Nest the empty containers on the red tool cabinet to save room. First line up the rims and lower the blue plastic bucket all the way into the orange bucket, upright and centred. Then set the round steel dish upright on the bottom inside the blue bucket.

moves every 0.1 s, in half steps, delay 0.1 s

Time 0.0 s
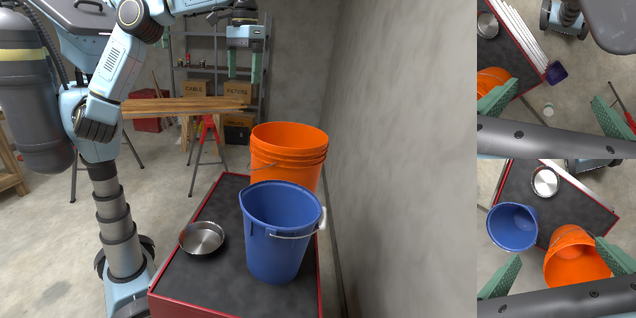C526 R504522424500600500446500584110e433488437 L426506498500600500446500584110e364483524

hold
R500496500 L500496500
R500482500e500482500 L500482500e500482500
R500466500e500464500 L500466500e498464500
R500454500e500456500 L500454500e500456500
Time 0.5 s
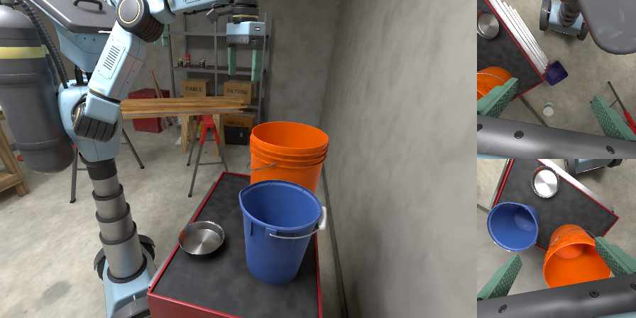C526 R504518424500600500446500584110e433484437 L426502498500600500446500584110e364479523

R500446500e503458497 L500446500e505460497
R500450500e501458498 L500450500e503460497
R500460500e500458500 L500460500e500458500
R500462500e499460502 L500462500e498458500
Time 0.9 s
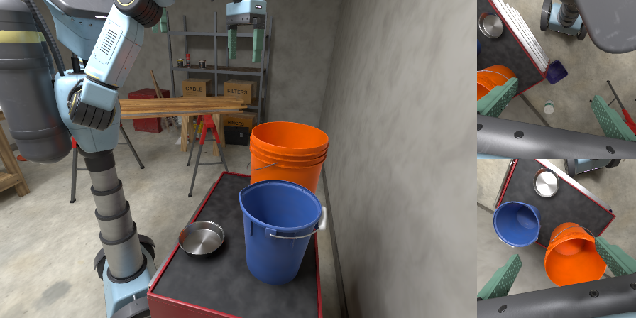C526 R504509424500600500446500584110e434477437 L426492498500600500446500584110e365473523

R500460500e500458500 L500460500e500458500
R500468500e497458503 L500468500e495456505
R500484500e497470503 L500484500e495470505
R500496500
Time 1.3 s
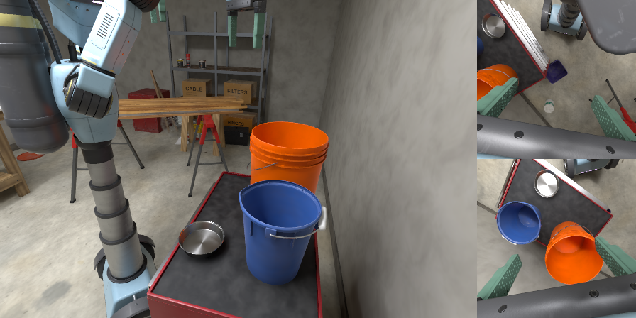C526 R504501424500600500446500584110e433468437 L426485498500600500446500584110e364463523

hold
hold
hold
R501500477500482500500e505502497 L486500520
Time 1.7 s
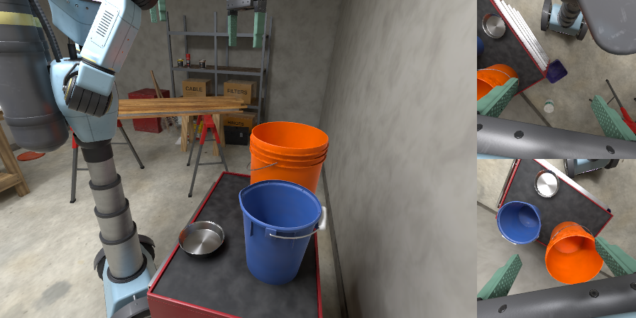C526 R504501424500600500446500584110e433467437 L426485498500600500446500584110e364462524

R501500452500464500500e512504491 L473500542e474494552
R502500432500448500500e514500472 L461498561e463494567
R504500417500436500500e513496452 L456498573
R503504404500428500500e515500445 L454498573e454500571
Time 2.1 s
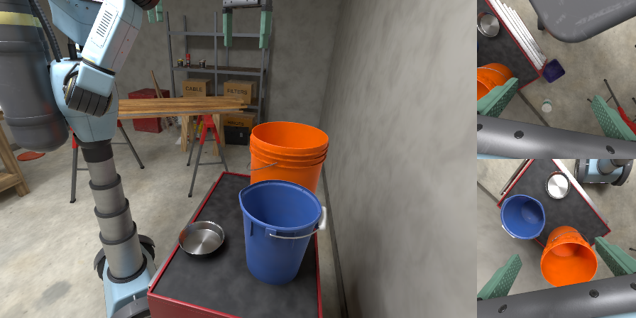C526 R504501413500600500423500564110e435467434 L420485508500600500446500584110e359461533

R505510402500424500500e515504443 L455498567e461508569
R508518405500422500500e520508446 L464498556
R512526408500422498500e520510446 L475498541
R515538412498424499500e521514450 L486500520
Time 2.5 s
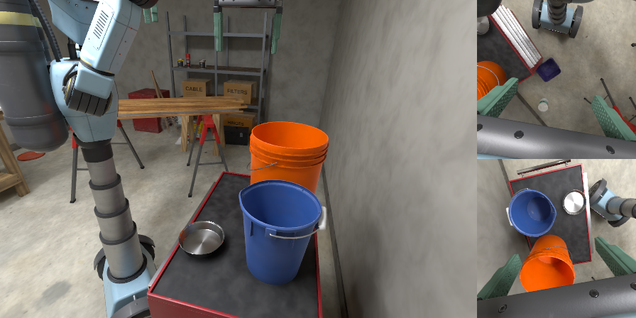C526 R505504392500600501401500512110e439468421 L411485522501600500446501584110e349461546

R516552414498424500500e523520449 L497500505
R521568419500424500500e528524456
R525582426500424500494e528528454
R527598442498430500500e531532466
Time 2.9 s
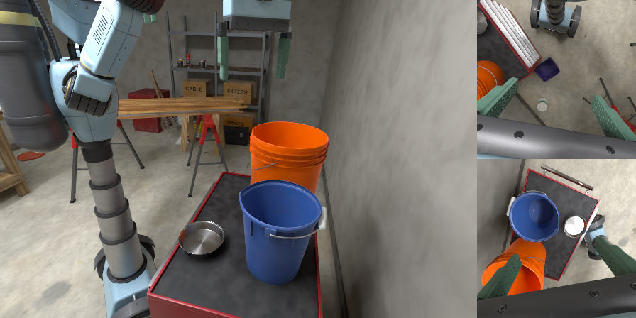C526 R510519372500600501413500450104e446473407 L410485524500600500446500584110e347462548

R530610454500438498500e533536473 L498500500
R531614466500448498500e533536473
R531618476500454500500e531540474
R531618484498458500500e533544475
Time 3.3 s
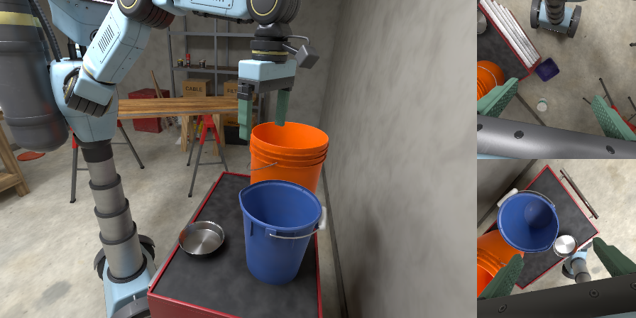C526 R516541364500600501438500422104e451480403 L410485524500600500446500584110e347462548

R532620486500462498500
R532620486500462498500
R531618484500462500500
R530610487500464500500e541574492
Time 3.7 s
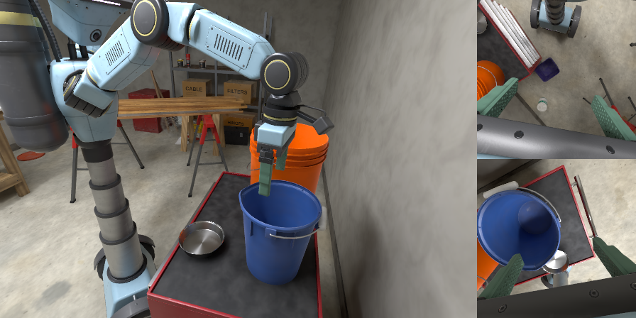C526 R523567361500600500464500407104e459491397 L410485524500600500446500584110e347462548

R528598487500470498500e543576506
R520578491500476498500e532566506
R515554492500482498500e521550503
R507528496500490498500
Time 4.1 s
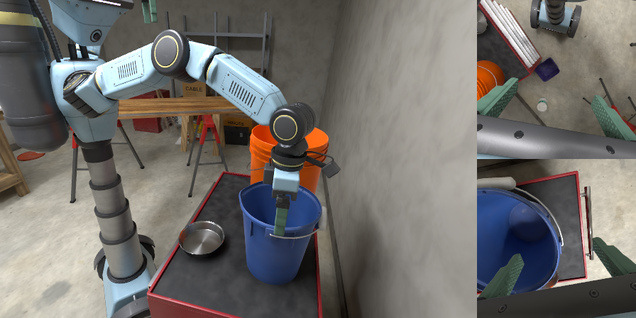C526 R528587359500600500485500401104e468508396 L410485524500600500446500584110e347462548

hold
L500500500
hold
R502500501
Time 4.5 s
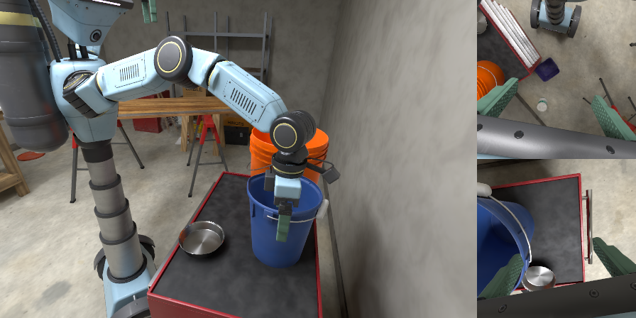C526 R529589358500600500488500401104e469511396 L410485524500600500446500584110e348462548

R506500517
R511500534e511502536
R516498548e516508550
R517500551e515508546
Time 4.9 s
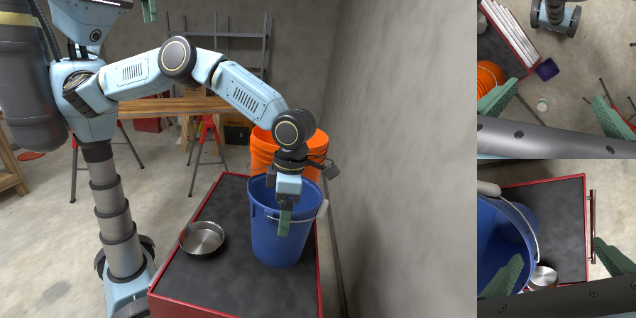C526 R530590363500600500487500401104e470511400 L410484523500600500446500584110e348462548

R513500546
R510500533
R506500517
hold
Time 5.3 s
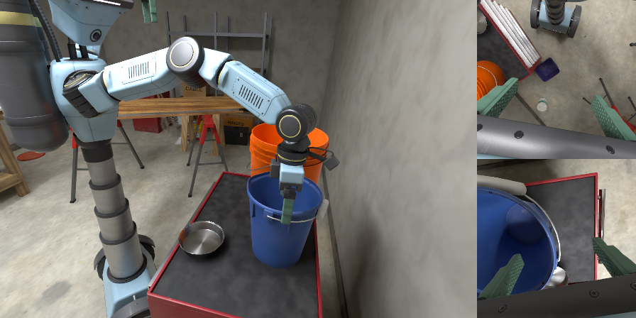C526 R533590372500600500487500401104e472511408 L410485523500600500446500584110e348462548

hold
R500500500
R500504500
R500520500
R500540498e510528506
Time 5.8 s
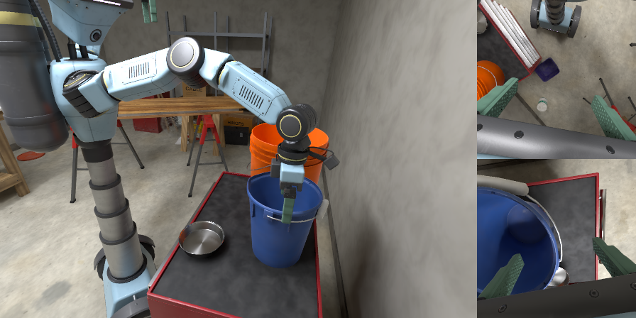C526 R533590372500600500488500401104e472512408 L410485523500600500446500584110e347462548

R500544498e510532508
R500538498
R500532500
R498530500e506524509
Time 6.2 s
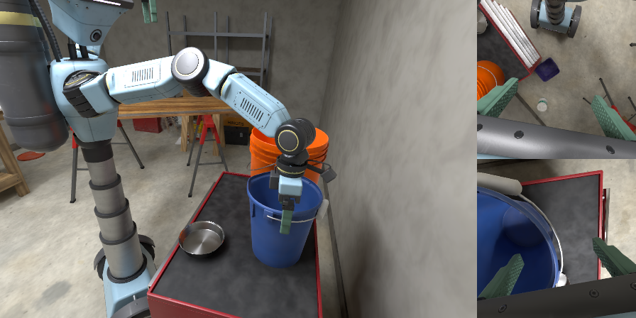C526 R533598372500600500488500401104e474517409 L410485523500600500446500584110e348462548

R500518500e506520509
hold
R500500500
hold
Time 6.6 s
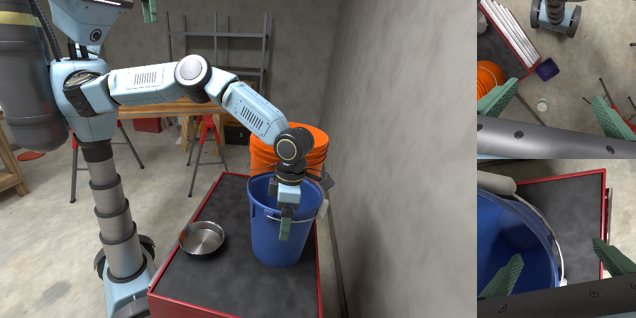C526 R533602372500600500487500401104e475521410 L410485524500600500446500584110e348462548

R500500500500500500460
R500500500500500500460
R500500500500500500460
R500498500500500500460
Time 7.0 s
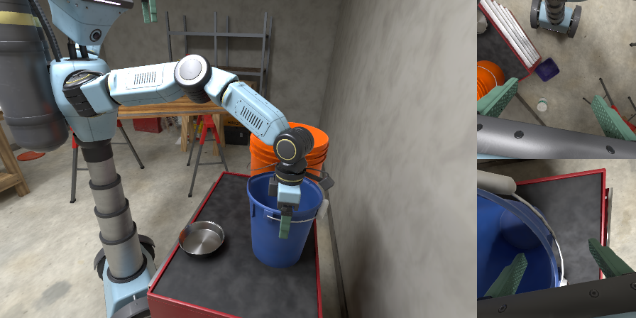C526 R533603372500600500487500401086e475521410 L410485524500600500446500584110e347462548

R500500500500500500460
R500500500500500500460
R500500500500500500468
hold
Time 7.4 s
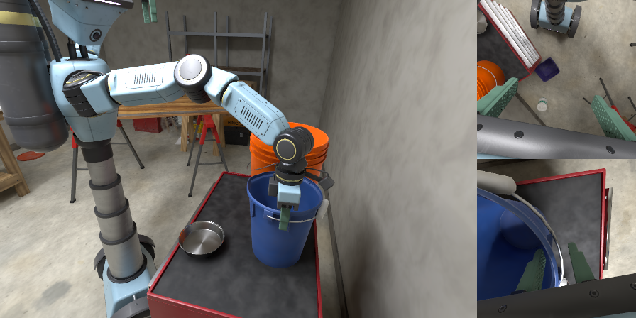C526 R533602372500600500487500401028e475521410 L410485524500600500446500584110e347462548

hold
hold
hold
hold
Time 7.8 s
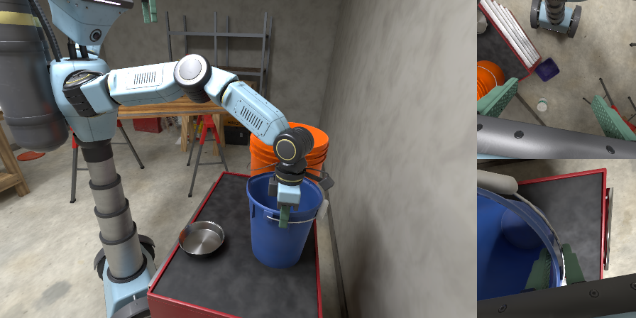C526 R533602372500600501488501401020e475521410 L410485523500600500446500584110e347462548

R500496500 L500496500
R500484500e500486502 L500482500e500484500
R500466498e500468502 L500466500e500466502
R500452498e500456502 L500454500e500456500
R500448500e499452502 L498450500e503456497
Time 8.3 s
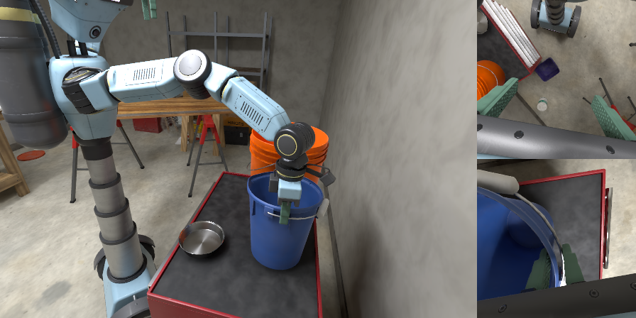C526 R533598372500600500487500401019e475517410 L410480523500600500446500584110e348458548

R500448502e500452498 L498452500e501458498
R500454502504500499500e499456496 L500458500e500460500
R500462502e499462496 L500466500e499460502
R500476500e501472496 L500478500e495466505
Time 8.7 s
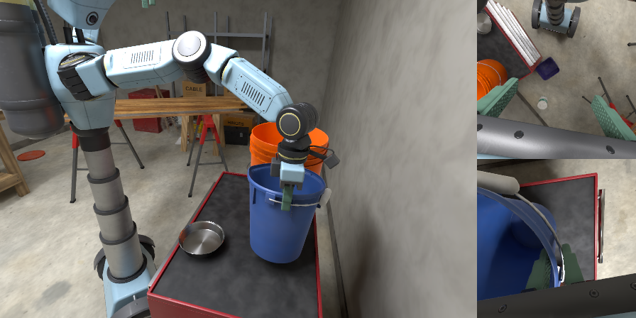C526 R533588372500600500488500401019e475507411 L410470524500600500446500584110e348449548

Re501488498
hold
hold
hold
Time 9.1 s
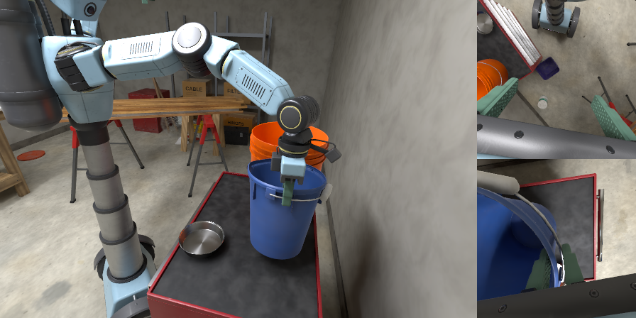C526 R533585372500600500488500401019e475504410 L410467524500600500446500584110e347444548

hold
R496470499502504500500
R491440498502510500500
R487416499502514500500
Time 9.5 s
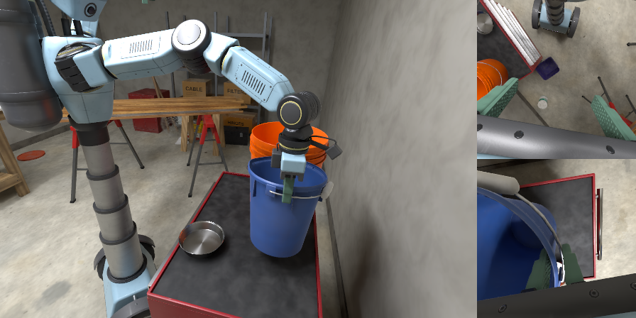C526 R532579371500600500484500401019e474500411 L410467523500600500446500584110e348444548

R485404498502516500500
R484396496502518500500
R484396496500520500500
R485396498500518500500e476446504
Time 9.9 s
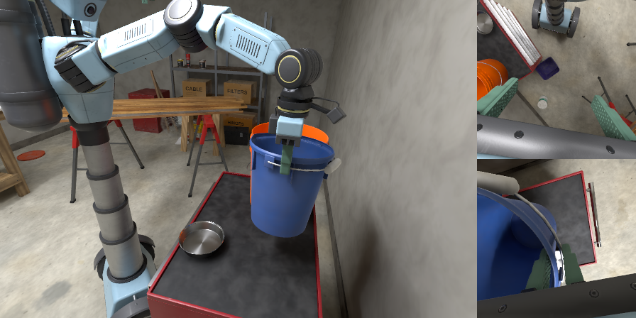C526 R529560371500600501473501404019e471490413 L410467524500600500446500584110e348444548

R485396499500518500500e475450500
R485396506502520500500e476456504
R487396515502522500500e477460508
R489400530502524500500e477462516
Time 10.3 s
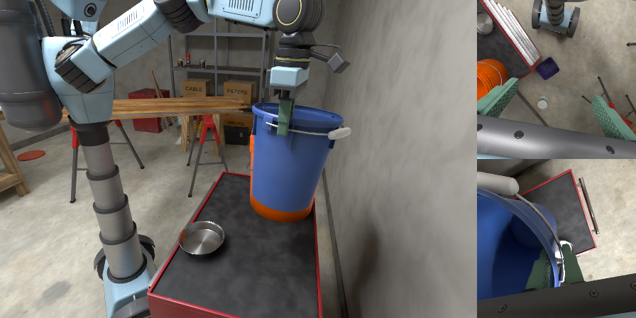C526 R526538371500600500458500409019e466480414 L410467523500600500446500584110e348444548

R490406542500526498500e478464526
R492416560500528498500e479468538
R493426574502530500500e480474544
R496442585502530500500e482480552
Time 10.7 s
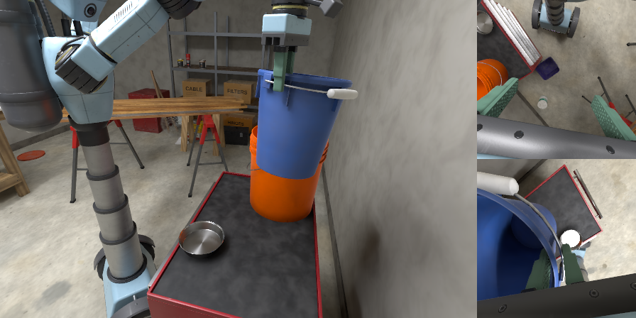C526 R524516384500600500438500422019e461471423 L410467523500600500446500584110e348444548

R498458593502528500500e483486558
R500472601500528500500e484494560
R503480604500526500500e486498559
R505490606502524500500e488504559
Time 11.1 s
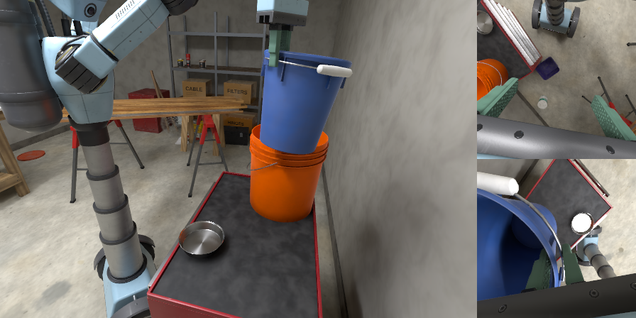C526 R524510403499600499424499435019e458469433 L410467524500600500446500584110e348444548

R505496604502524500500e487506555
R505498604502524500500e488510550
R505496604501522498500e489512546
R505498606501522498500e490516542
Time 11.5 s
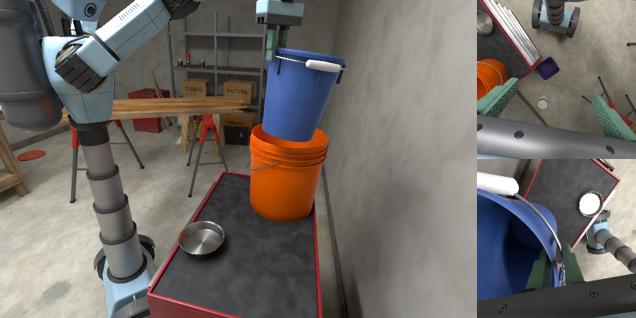C526 R525509426499600500413499450019e456471445 L410467524500600500446500584110e348444548

R505498604502522500500e495518536
R504498602502522500500e499516529
R505500596501522498500e502516524
R506510573501518498500e500518518
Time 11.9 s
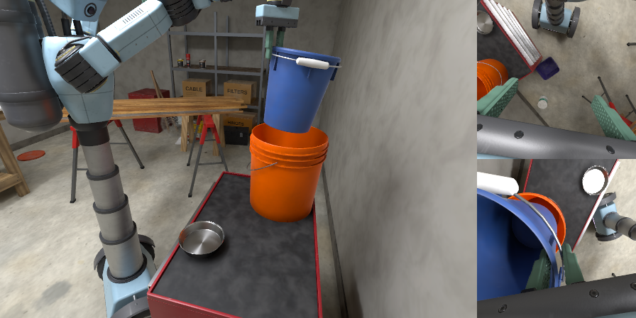C526 R526509448499600500406499465019e455475453 L410467524500600500446500584110e348444548

R503516547500512498500e500514516
R501512522e499508513
R501504506e499500504
hold
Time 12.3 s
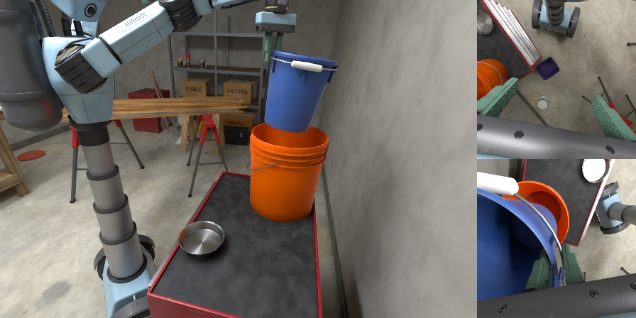C526 R526512457499600500404499472019e455478456 L410467524500600500446500584110e348444548

hold
hold
hold
R500522500499500496500
R500552500
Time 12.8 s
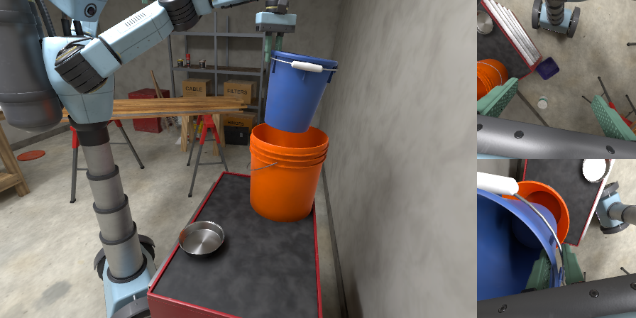C526 R526512457499600500404499472019e455478456 L410467524500600500446500584110e348444548

R498576500497500497500
R500588500495500497500
R498596500
R500598498
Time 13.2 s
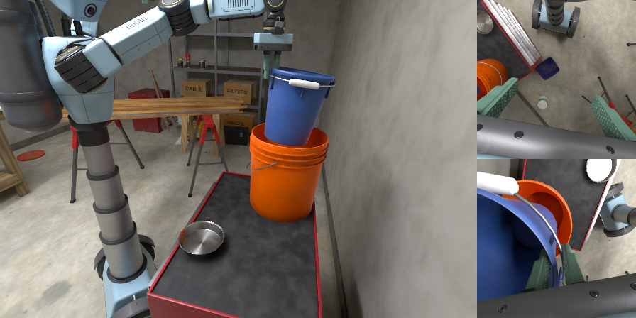C526 R526530457501600498404500472019e452485467 L410467524500600500446500584110e348444548

R500598500
R500598500e502534518
R500596500e505534513
R500596500e507540513
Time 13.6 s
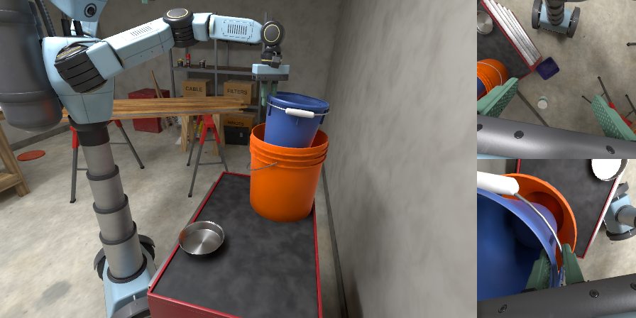C526 R526553457501600498404500472019e453493471 L410467524500600500446500584110e348445548

R498592500e507542513
R500584500e508536506
R500578500
R500572500
